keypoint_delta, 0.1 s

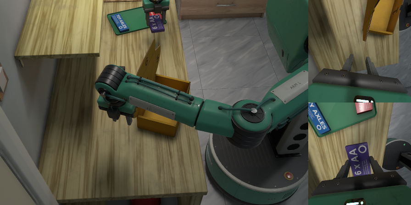R 10 923 1220, -1 100 0, 97 1 23, 60. L -100 851 616, 6 99 12, 95 -2 -31, 40. Base. Camera 1048, 0 78 63, 100 0 0

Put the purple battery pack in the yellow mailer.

R533497438502500513497500488 L500500500 B500500500
